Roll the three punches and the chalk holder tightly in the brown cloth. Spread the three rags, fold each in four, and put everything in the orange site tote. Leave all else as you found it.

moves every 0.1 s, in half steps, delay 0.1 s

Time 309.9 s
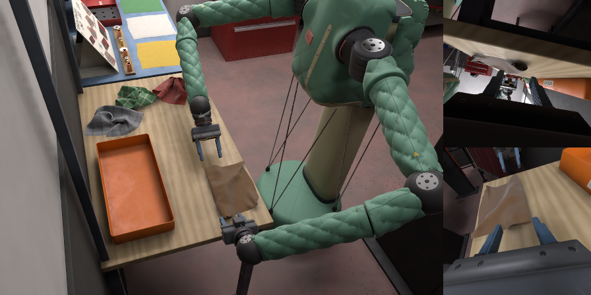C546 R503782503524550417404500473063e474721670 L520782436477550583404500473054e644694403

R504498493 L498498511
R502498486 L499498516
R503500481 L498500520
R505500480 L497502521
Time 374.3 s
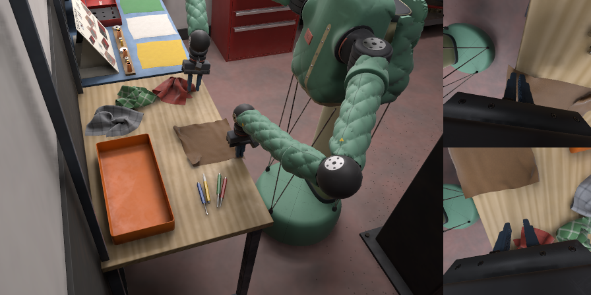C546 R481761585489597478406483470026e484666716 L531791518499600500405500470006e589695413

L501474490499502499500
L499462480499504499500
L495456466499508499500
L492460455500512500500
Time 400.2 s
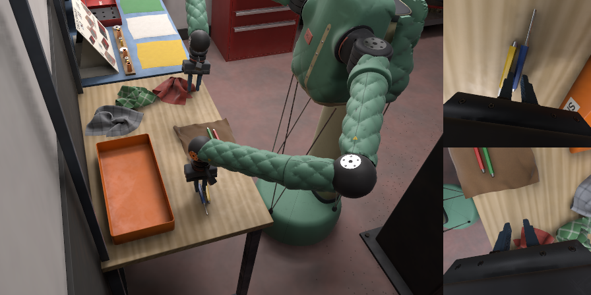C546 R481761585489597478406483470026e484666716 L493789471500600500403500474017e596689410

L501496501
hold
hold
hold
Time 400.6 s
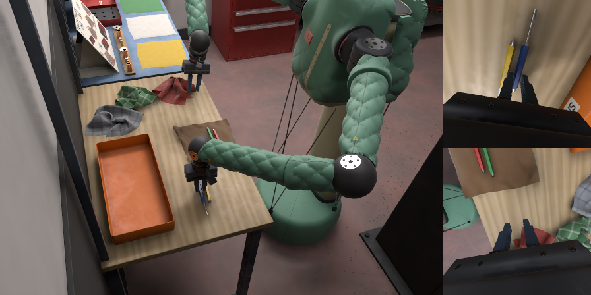C546 R481762585489597478406483470026e484666716 L493789471500600500403500474017e596690410

hold
hold
L504496504500500500512
hold
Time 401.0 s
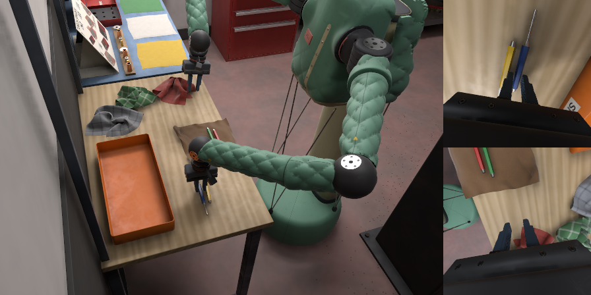C546 R481761585489597478406483470026e484666716 L493789471500600500403500474017e596690410

L503496503
hold
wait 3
L499496501
L494496500500500497500
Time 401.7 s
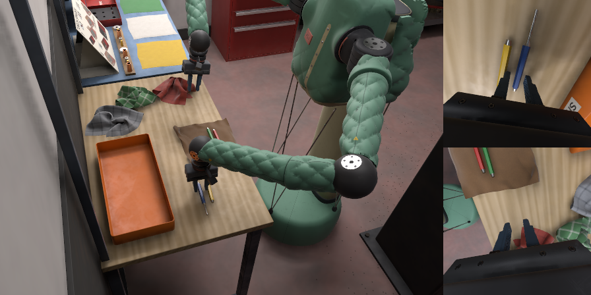C546 R481761585489597478406483470026e484666716 L493789471500600500403500474029e596690410

L493500499
L493502499
L497506500
L501506501
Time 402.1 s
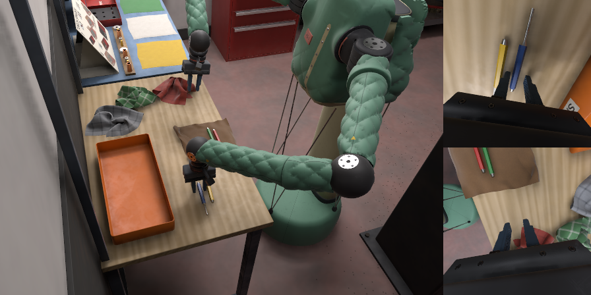C546 R481761585489597478406483470026e484666716 L492790470501600500403501474029e594690411

L501506501
hold
hold
hold
L503496503499500501471
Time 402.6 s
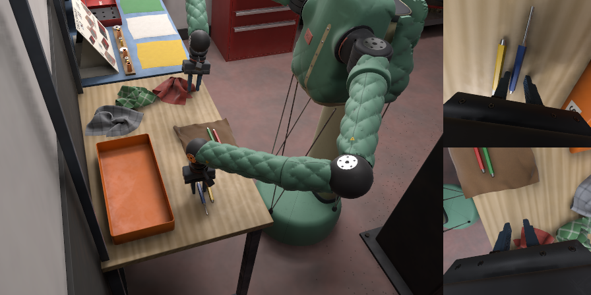C546 R481761585489597478406483470026e484666716 L492791470501600500403501474029e594691411

hold
hold
hold
hold
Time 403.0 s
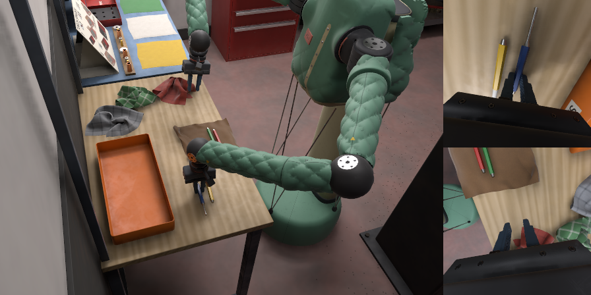C546 R481761585489597478406483470026e484666716 L492791470500600500403500474014e594691411

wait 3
L501492501
L502484504
L502470507
L502458515
L504460528500500500500
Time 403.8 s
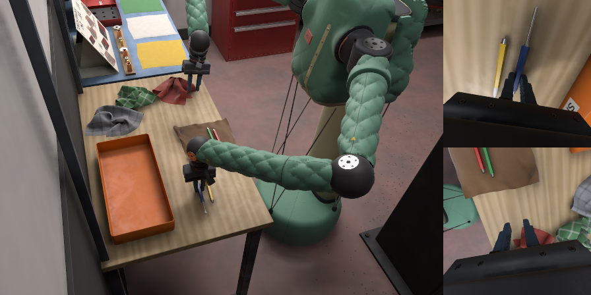C546 R481761585489597478406483470026e484666716 L492789471500600500403500474013e595690411

L505470542e472492510
L504484555e464498513
L503490562500498500500e460500515
L505496563e458506516
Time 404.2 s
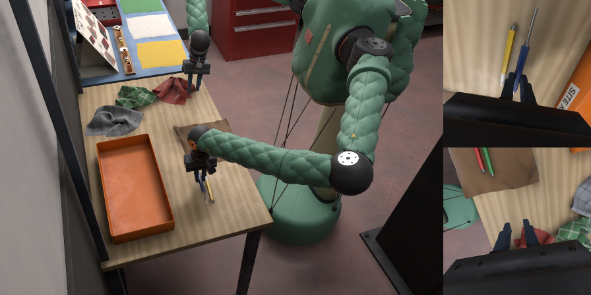C546 R481761585489597478406483470026e484666716 L492783479500600500403500474013e592688411

L506494565e457506518
L506494565e456508519
L506494565500498500500e456506519
L508496566e454506521
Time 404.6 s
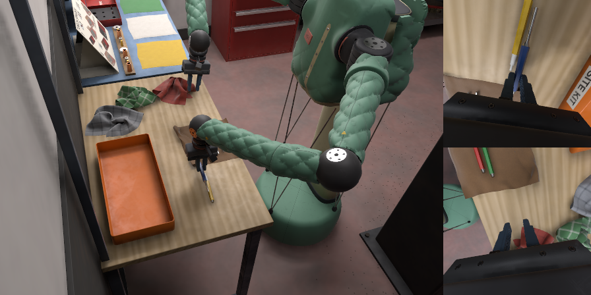C546 R481761585489597478406483470026e484666716 L493782491500600500404500473013e586688414

L506494565
L505494566
L505496563500498500500
L505496563
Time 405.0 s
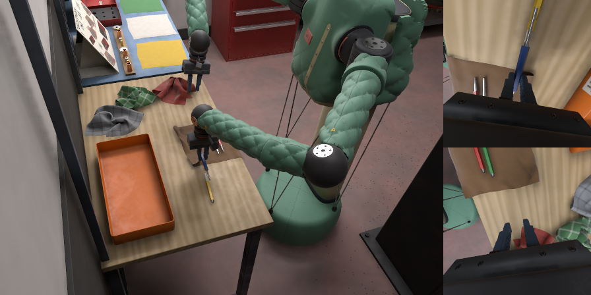C546 R481761585489597478406483470026e484666716 L494782505500600500404500472013e578689418

L505494563e451504528
L506494565
L506494565500498500500
L508496563
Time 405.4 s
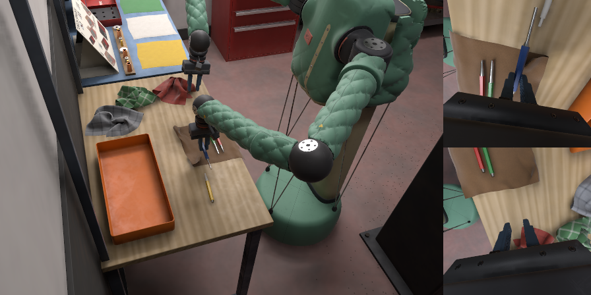C546 R481762585489597478406483470026e484666716 L495782518500600500404500471013e569689423

L506496562
L506496562
L505500561500498500500e454508534
L505510558
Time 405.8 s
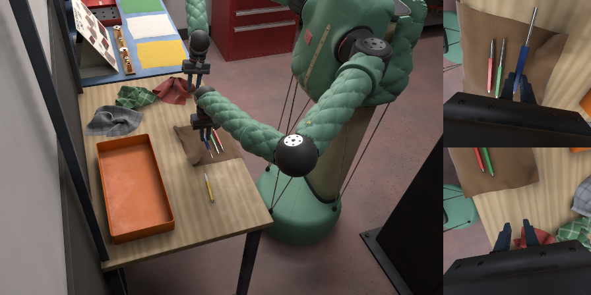C546 R481761585489597478406483470026e484666716 L496781531500600500404500471013e560691429

L503522551
L503532538
L504536525
L502528513
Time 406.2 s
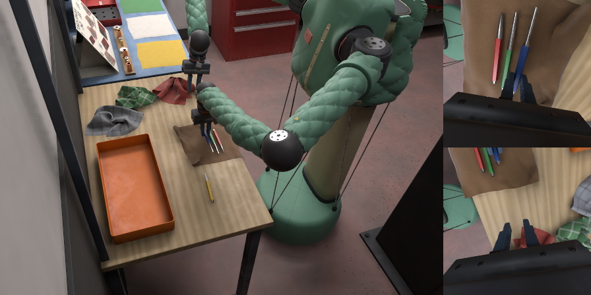C546 R481762585489597478406483470026e484666716 L496786542501600500405501470013e552695435

L502516504
L503506500
hold
hold
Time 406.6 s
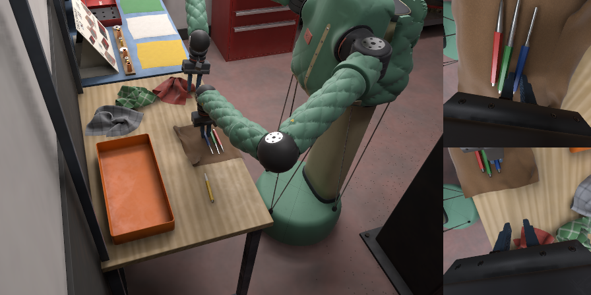C546 R481761585489597478406483470026e484666716 L496791544500600500405500470013e551698437

hold
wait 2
L503496497
L504496496
hold
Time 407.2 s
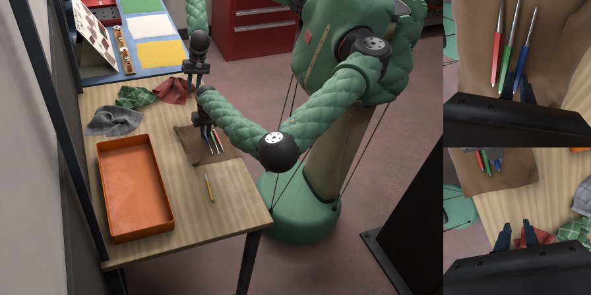C546 R481762585489597478406483470026e484666716 L496791544500600500405500470013e551698437

hold
hold
L503498500500500500510
L503498500500500500505
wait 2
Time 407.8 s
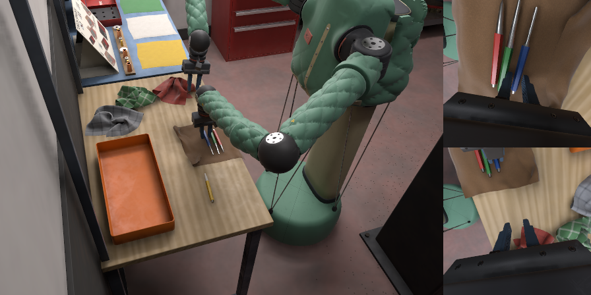C546 R481762585489597478406483470026e484666716 L496791543501600500405500470022e551698437

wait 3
L501496499
L501492499
L501486499
L503484500
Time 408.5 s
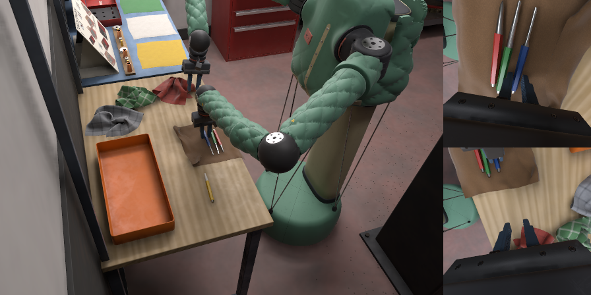C546 R481762585489597478406483470026e484666716 L496790543501600500405500470018e551698437

L503482500
L503484500e497492500
Le496492502
L501494499
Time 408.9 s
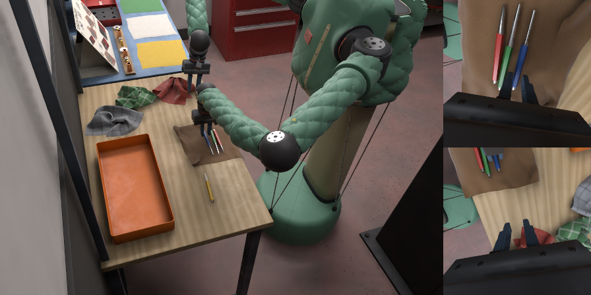C546 R481762585489597478406483470026e484666716 L496787543500600500405500470018e551696436

hold
hold
hold
L504498498500500503540
L507498498500500503540
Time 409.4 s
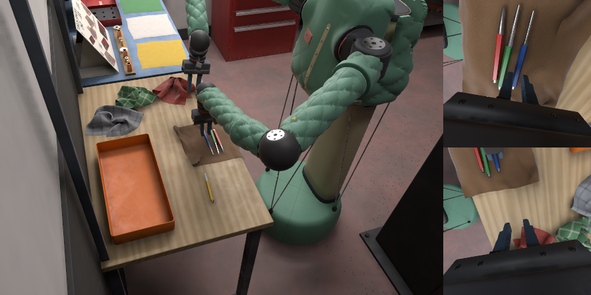C546 R481762585489597478406483470026e484666716 L496787543501600500405501470018e551695436

L514496496500500500540
L520496496500500500529
L524496494
L524498494
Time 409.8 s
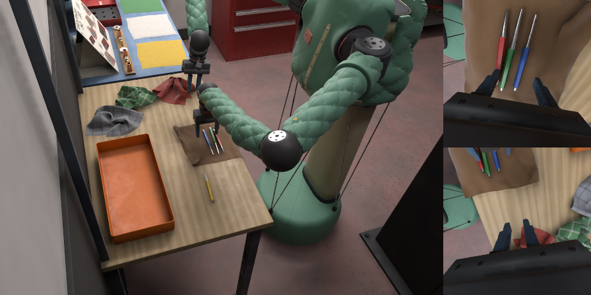C546 R481761585489597478406483470026e484666716 L498787543500600500405500470073e553695435

L521498495
L521498495
L515498495
L508498497
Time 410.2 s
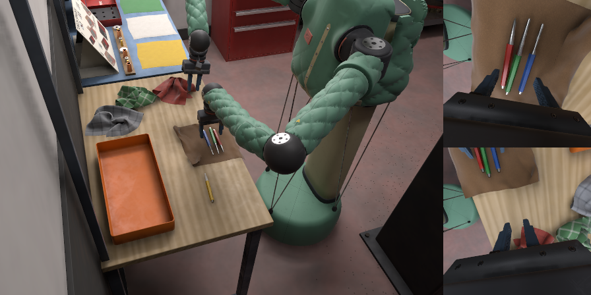C546 R481761585489597478406483470026e484666716 L502787542499600500405499470072e555695433

hold
L503498500
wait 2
L503498500
L503500500
L503504500
L503506500
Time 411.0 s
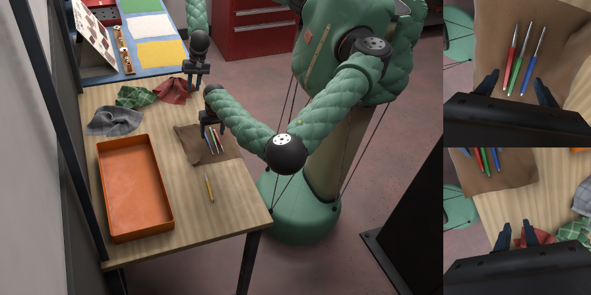C546 R481761585489597478406483470026e484666716 L503787541499600500405499470072e555695433

L503508500
L503510500
L503510500
L501508499
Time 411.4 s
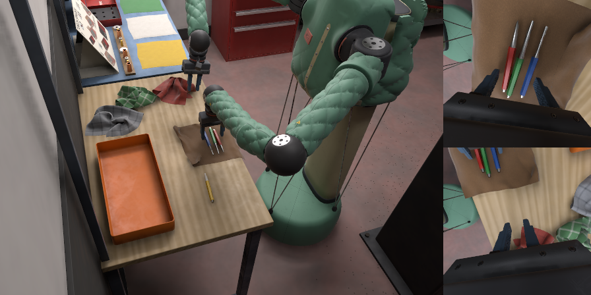C546 R481761585489597478406483470026e484666716 L503789542499600500405499470072e555696433

L501504499500498500500
hold
hold
L503496500500502500497
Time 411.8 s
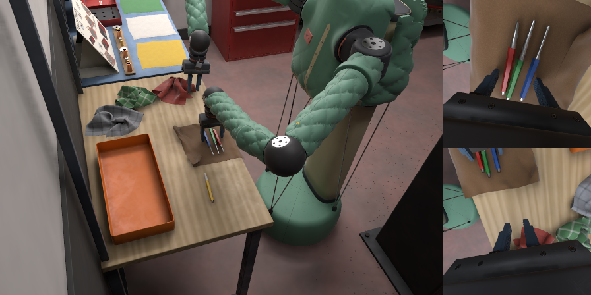C546 R481761585489597478406483470026e484666716 L503791541500600500405500469072e555697433

hold
L504498501
L504498501501500499497
hold
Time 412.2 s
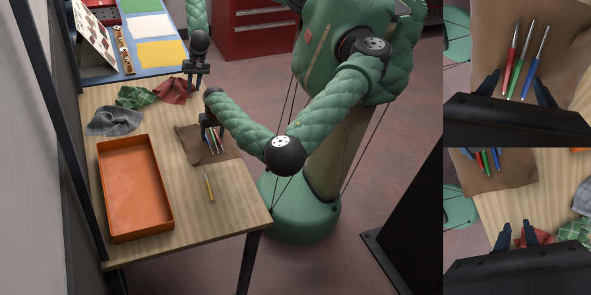C546 R481761585489597478406483470026e484666716 L503791542500600500405500470067e555697433

L501496501500500500497
hold
L503498500500500500497
hold
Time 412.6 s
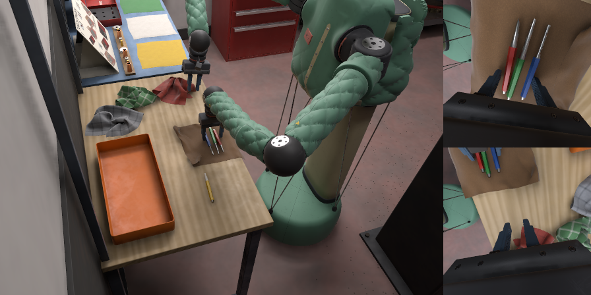C546 R481761585489597478406483470026e484666716 L503790542500600500405500470061e555697433

L501498499500500500497
hold
L503496500501500501497
hold
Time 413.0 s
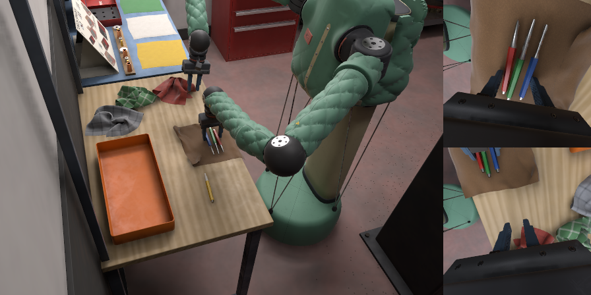C546 R481761585489597478406483470026e484666716 L503791542501600500405501470056e555698433

L504498498500500500497
hold
L503498500499500501497
hold
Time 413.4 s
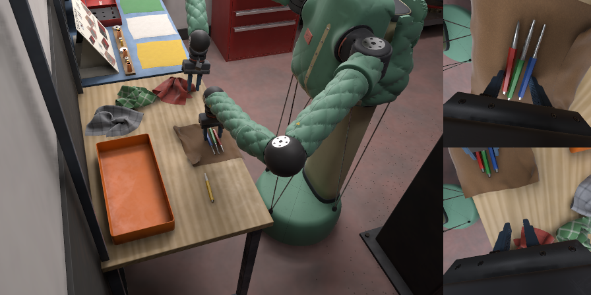C546 R481761585489597478406483470026e484666716 L503791542500600500405500470050e555698433

L503498500500500500497
hold
L501498499500500500497
hold
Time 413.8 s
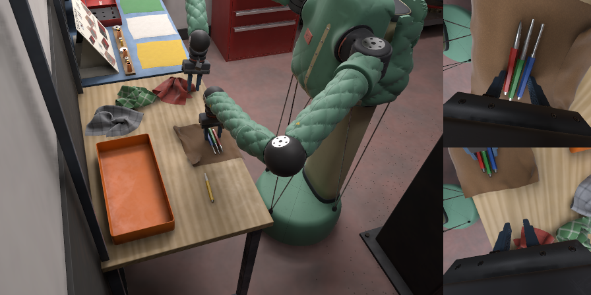C546 R481761585489597478406483470026e484666716 L503791542500600500405500470044e555698433

hold
hold
L503498500500500500506
hold
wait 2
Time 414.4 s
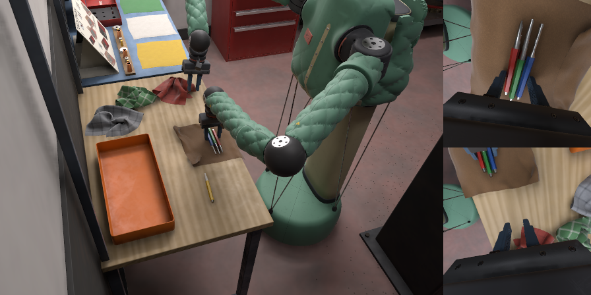C546 R481761585489597478406483470026e484666716 L503791542500600500405500470050e555698433

L503496500
hold
L503492500
L503488500
L501484499
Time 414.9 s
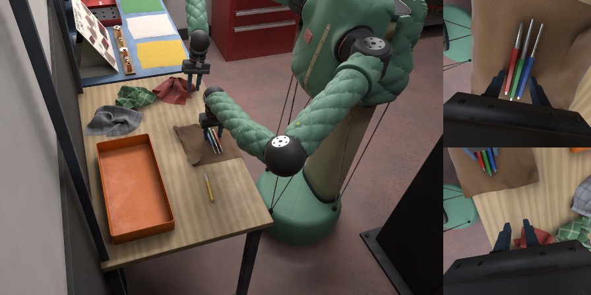C546 R481762585489597478406483470026e484666716 L504790542500600500405500470050e555697433

L501482499
L503482500
L503484500
L503490500
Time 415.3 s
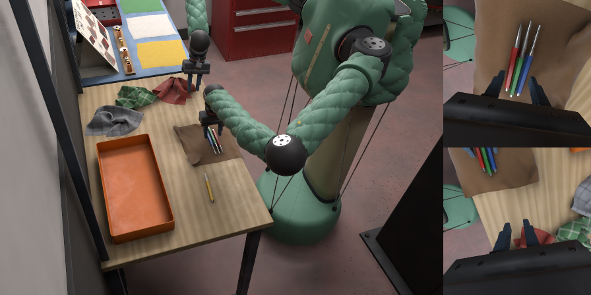C546 R481761585489597478406483470026e484666716 L503787542500600500405500470050e556696433

hold
hold
L503494494501498501478e501494499
L502488486e508492494
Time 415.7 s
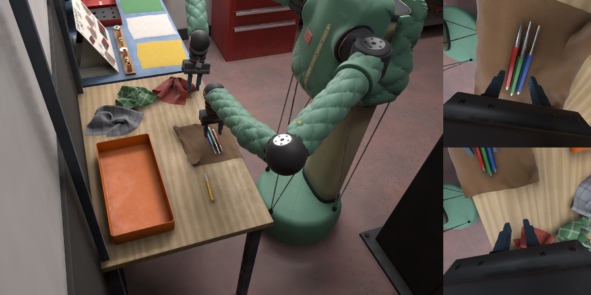C546 R481761585489597478406483470026e484666716 L504786542500600500405500470050e556695433

L501480469499500501500e519490485
L502474453e531484474
L499474438
L499478432
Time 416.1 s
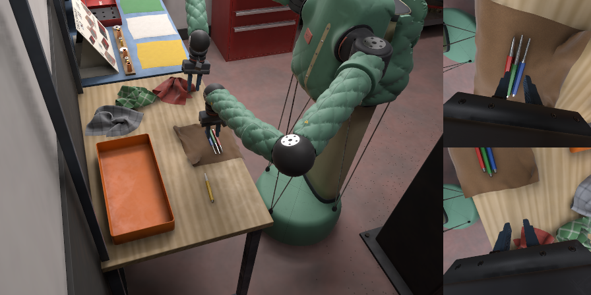C546 R481762585489597478406483470026e483666716 L503782534499600500405499469028e560692429

L500488428500502500500
L500496428
L500500425500502500500e549496472
L500498428500502500500e544492475
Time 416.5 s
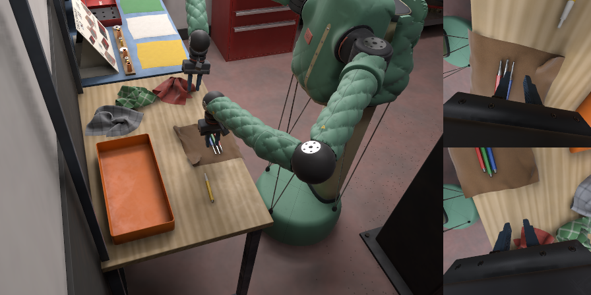C546 R481761585489597478406483470026e484666716 L503781520499600500404499470028e572690421

L499498426500504500500e547494475
L500502428e543502479
L498496428500502500500e543496479
L502504429500502500500e540502482
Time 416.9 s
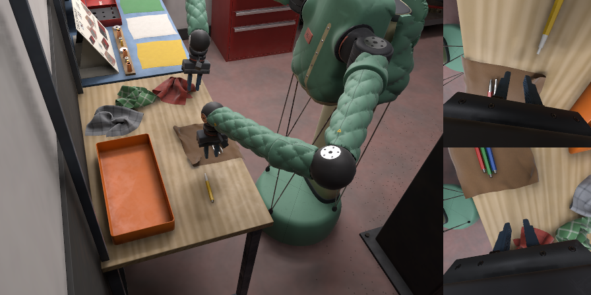C546 R481761585489597478406483470026e483665716 L502781504500600500404500472028e583688415

L499496426499504501500e539494484
L500498428
L500498428500502500500
L501502431500502500500
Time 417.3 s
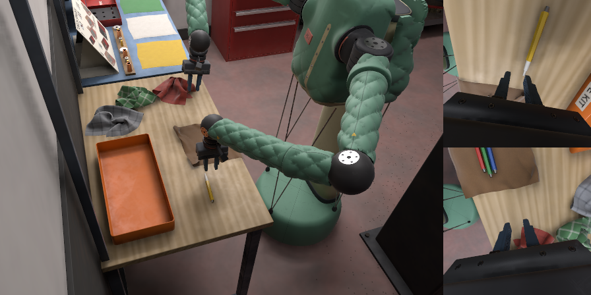C546 R481761585489597478406483470026e484666716 L502781488499600500403499475028e593687411

L499508435
L500518443500502500500
L499530453
L501540472e492514503
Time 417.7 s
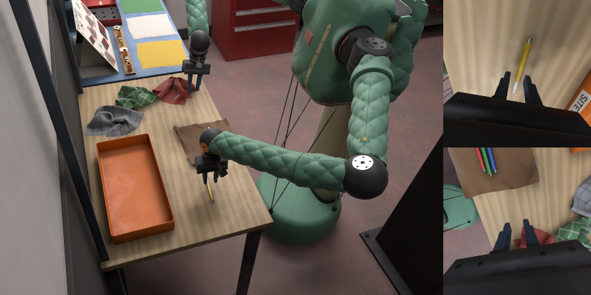C546 R481761585489597478406483470026e484666716 L502785475500600501403500476028e602688408

L502534486497500500500
L501518496
L501506501
hold
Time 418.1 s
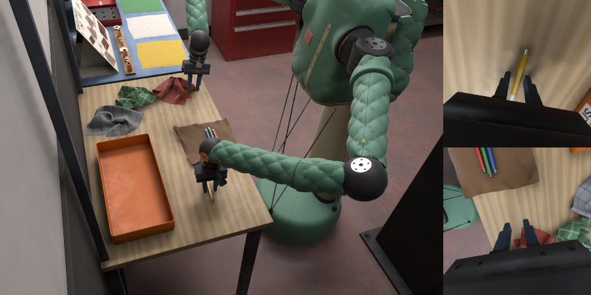C546 R481762585489597478406483470026e484666716 L502791472500600500403500476028e602690408

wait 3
L500496503
L500496506
L500496506
hold
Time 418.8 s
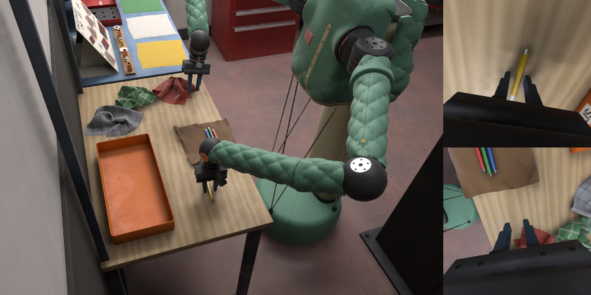C546 R481761585489597478406483470026e483666716 L502791472500600500403500476028e602690408

hold
L501496501500500500493
hold
hold
L500496503500500500493
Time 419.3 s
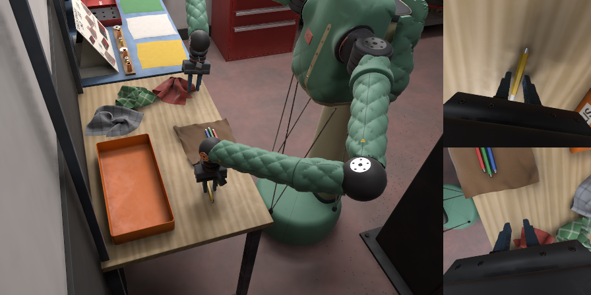C546 R481761585489597478406483470026e483666716 L502791472500600500403500476021e602690408

L500496503500500500493
L503496503500500500493
L503498503500500500495
hold
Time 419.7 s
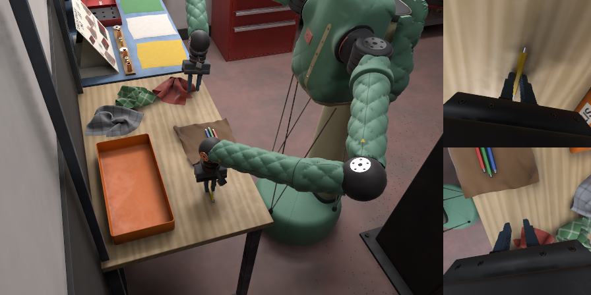C546 R481761585489597478406483470026e483666716 L502791472500600500403500476014e602690408

L500498503500500500495
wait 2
L503490503
L502482504
L502466507499502501500
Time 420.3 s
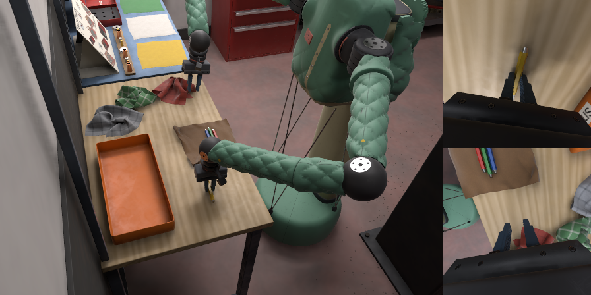C546 R481762585489597478406483470026e483666716 L502790472500600500403500476013e602690408

L502456515
L504458528
L505468542
L504480555500498497500e461494511
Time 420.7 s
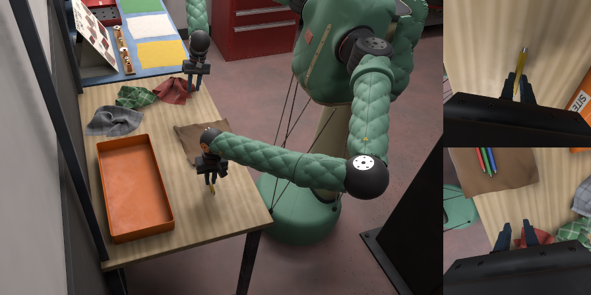C546 R481761585489597478406483470026e484666716 L502783476499600500403499477013e602688408

L505490563e451500515
L506494568500498500500e454502515
L508496566e451502518
L508494569500498500500e453506517
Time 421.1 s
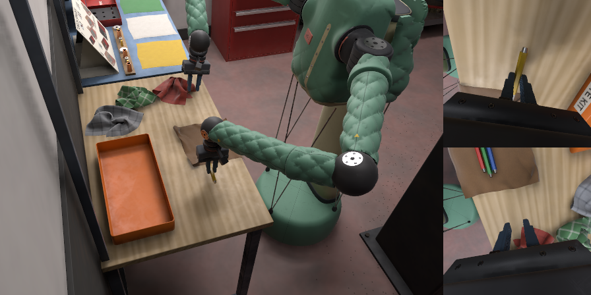C546 R481761585489597478406483470026e483666716 L503781489500600500403500475013e596687410

L508496569500496500500e451512518
L506494568e449506521
L506496568500498500500
L506494568500498500500
